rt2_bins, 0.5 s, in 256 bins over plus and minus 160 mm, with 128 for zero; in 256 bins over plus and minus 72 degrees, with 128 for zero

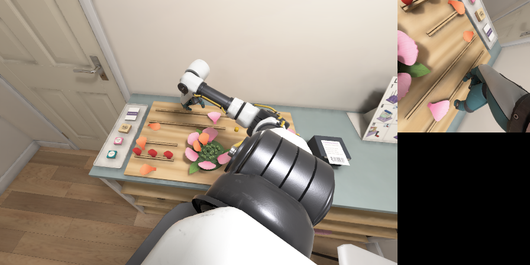R 400 -527 114, -22 -43 -88, 80 44 -42, 36, tips 15 12 124, 15 82 126, 6 43 74, -10 40 66, -21 39 60. Base. Head -53 53. Camera 36 -65 691, 36 -48 -80, -80 -60 0

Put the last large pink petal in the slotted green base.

0 104 71 110 167 110 136 161 128 128 128 128 128 128 128 128 128 128 128 128 128 128 128 128 128 128 128 128
